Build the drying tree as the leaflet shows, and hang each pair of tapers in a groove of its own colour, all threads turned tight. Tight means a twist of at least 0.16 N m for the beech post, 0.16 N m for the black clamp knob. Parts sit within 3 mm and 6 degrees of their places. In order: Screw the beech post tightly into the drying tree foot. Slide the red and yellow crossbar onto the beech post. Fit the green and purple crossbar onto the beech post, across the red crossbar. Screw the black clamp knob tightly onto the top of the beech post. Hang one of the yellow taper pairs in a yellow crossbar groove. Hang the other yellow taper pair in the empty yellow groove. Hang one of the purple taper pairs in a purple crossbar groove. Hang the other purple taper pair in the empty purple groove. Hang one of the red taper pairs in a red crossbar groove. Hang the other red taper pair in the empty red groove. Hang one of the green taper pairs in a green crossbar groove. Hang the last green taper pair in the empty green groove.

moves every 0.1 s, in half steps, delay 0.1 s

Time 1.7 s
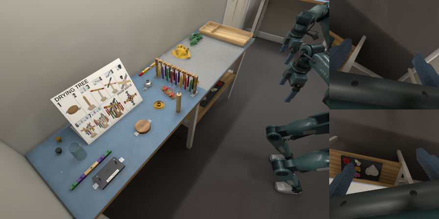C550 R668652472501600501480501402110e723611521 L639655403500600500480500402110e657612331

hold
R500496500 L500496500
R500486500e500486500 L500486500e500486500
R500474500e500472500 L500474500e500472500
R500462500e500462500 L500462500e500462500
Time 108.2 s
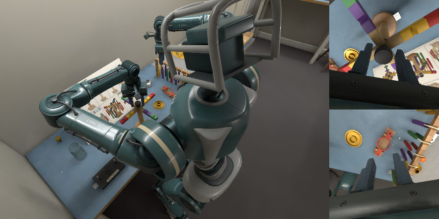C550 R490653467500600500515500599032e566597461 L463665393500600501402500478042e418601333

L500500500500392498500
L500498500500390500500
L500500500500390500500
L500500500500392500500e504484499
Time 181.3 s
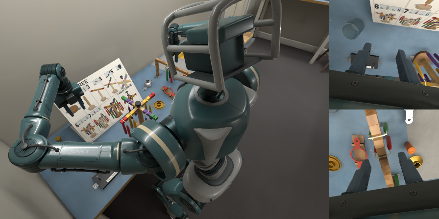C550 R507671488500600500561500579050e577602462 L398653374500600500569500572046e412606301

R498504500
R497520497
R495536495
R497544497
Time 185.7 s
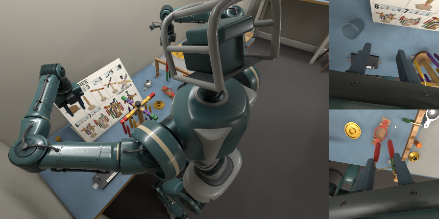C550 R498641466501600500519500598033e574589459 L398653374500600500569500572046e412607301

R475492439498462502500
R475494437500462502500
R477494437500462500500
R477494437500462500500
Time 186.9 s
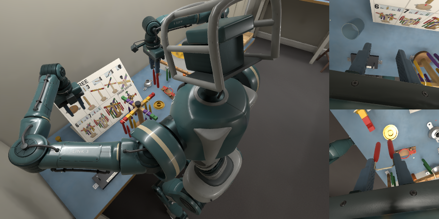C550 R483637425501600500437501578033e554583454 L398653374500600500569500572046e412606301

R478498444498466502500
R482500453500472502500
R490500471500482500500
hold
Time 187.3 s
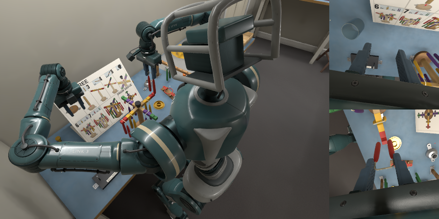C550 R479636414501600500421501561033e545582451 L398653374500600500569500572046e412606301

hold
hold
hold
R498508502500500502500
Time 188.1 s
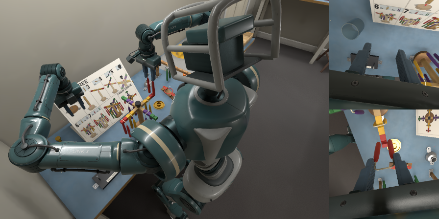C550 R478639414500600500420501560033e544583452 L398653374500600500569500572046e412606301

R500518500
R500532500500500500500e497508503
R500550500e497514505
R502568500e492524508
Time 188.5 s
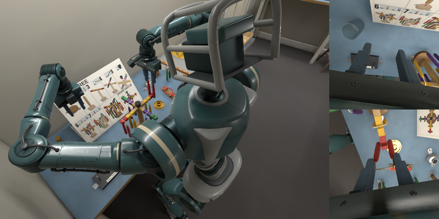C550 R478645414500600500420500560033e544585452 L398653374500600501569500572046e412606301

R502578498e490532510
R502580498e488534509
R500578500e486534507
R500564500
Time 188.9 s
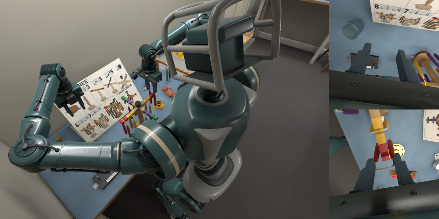C550 R479661414500600500420500560033e541591454 L398653374500600500569500572046e412607301

R502548500
R502534498
R500526498
R500514500
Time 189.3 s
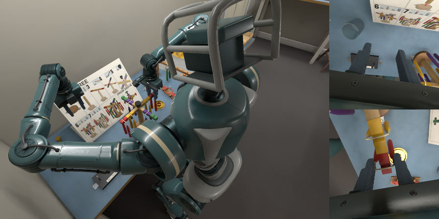C550 R479671414500600500420500560033e539596455 L398653374500600500569500572046e412607301

hold
hold
hold
R500500500500500500517
hold
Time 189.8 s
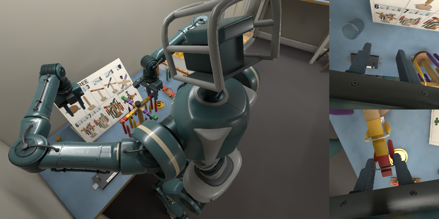C550 R479672414500600500420500560033e539597455 L398653374500600500569500572046e412607301

hold
hold
hold
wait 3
R500476500
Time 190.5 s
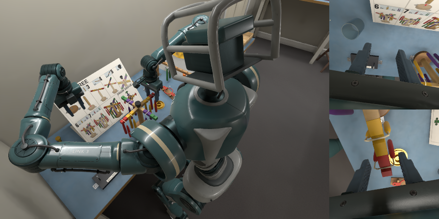C550 R479672414500600500420500560050e539597455 L398653374500600500569500572046e412607301

R500454502
R503450515500508500500
R507462530500516500500
R512480548500526500500
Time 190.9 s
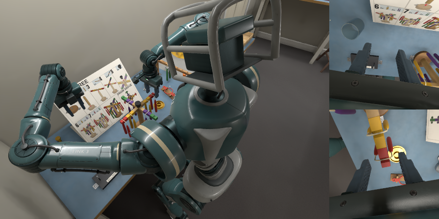C550 R479666414500600500420500560050e541594455 L398653374500600500569500572046e412607301

R515494559500534500500
R518502566500538500500e542500514
R518504566500538500500e540500511
R518506566500538498500e537504510
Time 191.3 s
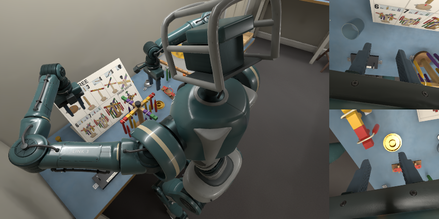C550 R482662427500600500438500578050e550593458 L398653374500600501569499572046e412606301

R516508565500536498500e533508510
R516510565500536500500e533506508
R516510565500538500500e531508507
R518508566500538500500
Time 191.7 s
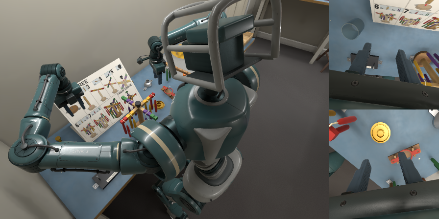C550 R486664441500600500462500592050e558595460 L398653374500600500569500572046e412606301

R518508566500536500500
R516510563500536500500
R516510563500536498500
R516510563502538498500
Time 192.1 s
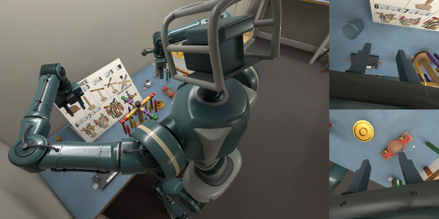C550 R489666455500600499489501599050e564597461 L398653374500600501569500572046e412606301

R516510565502538500500
R518510566500536500500
R518508566500536500500
R516508563500538500500
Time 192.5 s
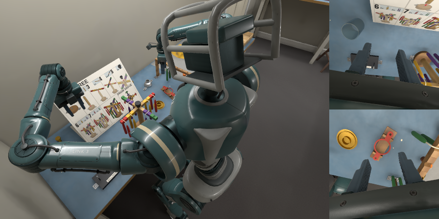C550 R493668469500600499517500599050e567599462 L398653374500600501569500572046e412606301

R516508563500538500500e502502500
R518510566500536500500
R516508565502536500500
R515510559502534498500
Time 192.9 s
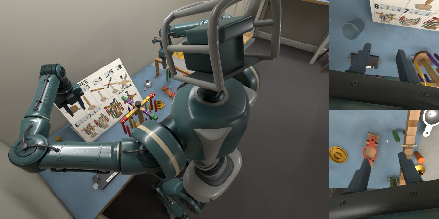C550 R497670483500600499544501590050e568601462 L398653374500600500569500572046e412607301

R514506548500528498500
R508504528500516500500
hold
hold
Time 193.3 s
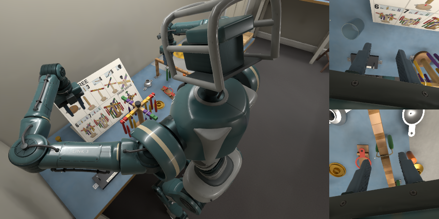C550 R499671493500600499561501579050e567603463 L398653374500600500569500572046e412606301

hold
R498518500
R498538500
R498546500
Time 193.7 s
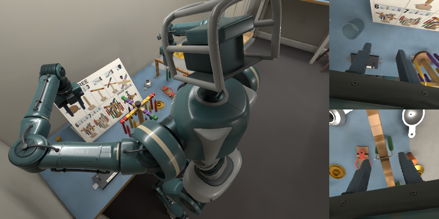C550 R499674493500600499561500579050e567603463 L398653374500600501569500572046e412606301

R500542500
R500526500
hold
hold
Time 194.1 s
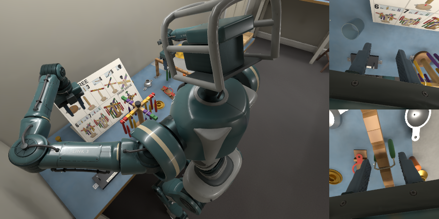C550 R499681493500600499561500579050e565607463 L398653374500600500569500572046e412606301

R500498500500500500497
hold
R500500500500500500497
hold
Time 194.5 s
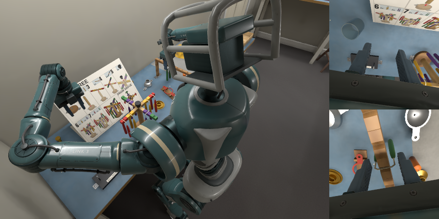C550 R499681493500600499561500579044e565607463 L398653374500600500569500572046e412606301

R500500500500500500497
hold
R500500500500500500497
hold
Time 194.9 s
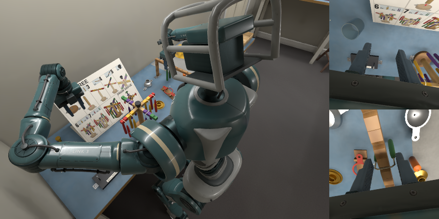C550 R499681493500600499561500579038e565607463 L398653374500600500569500572046e412606301

R500500500500500500497
hold
R500500500500500500497
hold
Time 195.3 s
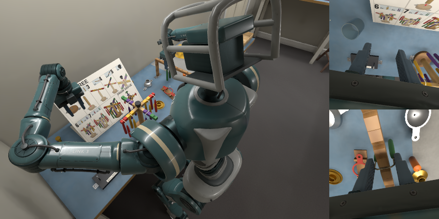C550 R499681493500600499561500579034e565607463 L398653374500600500569500572046e412606301

R500500500500500500497
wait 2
R500478500
R500452500
R500432500
R500428500
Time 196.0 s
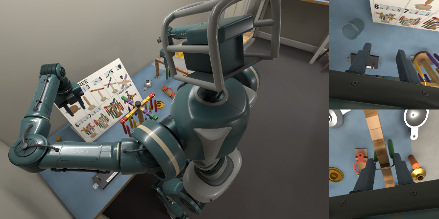C550 R499676493500600499561500579033e566605463 L398653374500600500569500572046e412606301

R500426502e502464492
R498424502
R498422500
R498424500
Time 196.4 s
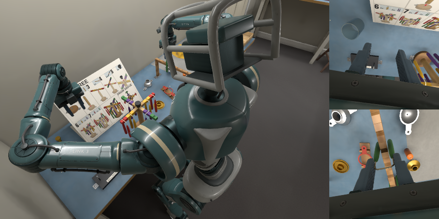C550 R499660494500600499561500579033e567598462 L398653374500600500569500572046e412606301

R495428495
R488436483
R468458452
R450480425
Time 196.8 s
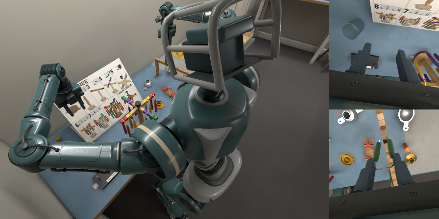C550 R498644492500600499561500579033e566592460 L398653374500600500569500572046e412606301

R440492412
R439492410e462478487
R437492410e457476484
R439492410
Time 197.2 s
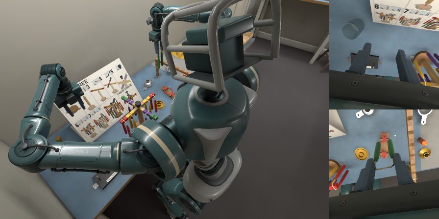C550 R486641474501600500561500579033e559588458 L398653374500600500569500572046e412606301

R439492410
R439492408
R439492410
R441492410
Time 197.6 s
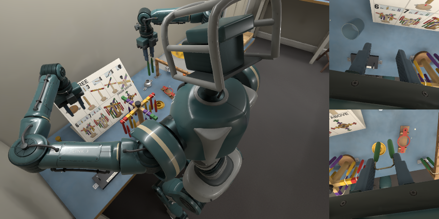C550 R472639454501600500561500579033e548584454 L398653374500600500569500572046e412606301

R441492410e439484461
R440492412
R439490410
R439490410
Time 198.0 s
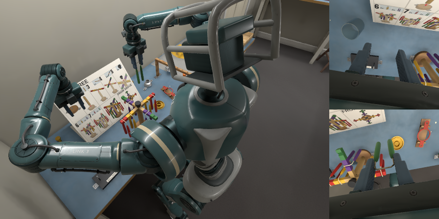C550 R460638435501600500561500579033e534582446 L398653374500600500569500572046e412607301

R441492410
R442494415
R453496430
R465500449
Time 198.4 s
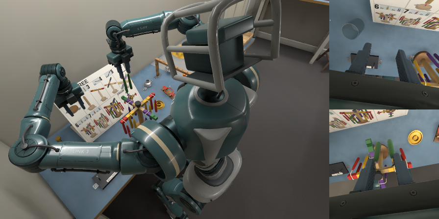C550 R446636416501600500561500579033e519581434 L398653374500600500569500572046e412607301

R482500473
hold
hold
hold
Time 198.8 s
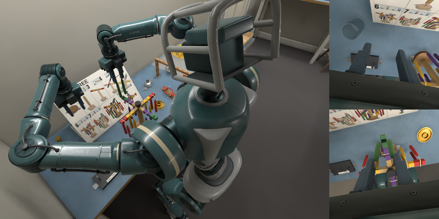C550 R442636408501600499561500579033e514582429 L398653374500600500569500572046e412607301

hold
hold
R498508498502500500500
R499516496
R499518496502500500500
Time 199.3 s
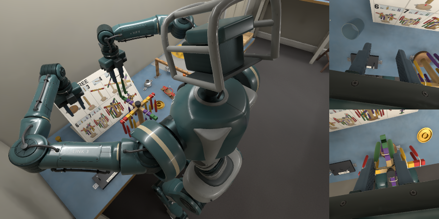C550 R442637409501600500561500579033e514582429 L398653374500600500569500572046e412607301

R500514500
R502512500
R500516502
R500530500
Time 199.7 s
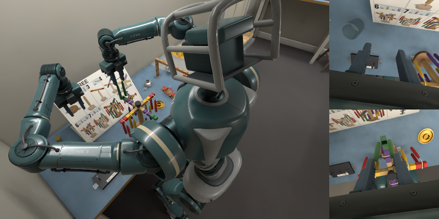C550 R442640408501600501561499579033e514583429 L398653374500600500569500572046e412607301

R500546500
R502564500
R502578500e492526508
R502586498
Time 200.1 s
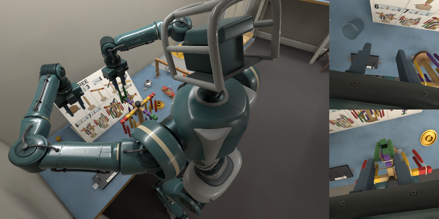C550 R442649408501600501561499579033e513587431 L398653374500600500569500572046e412607301

R500582498
R500568500
R500550500
R500536500
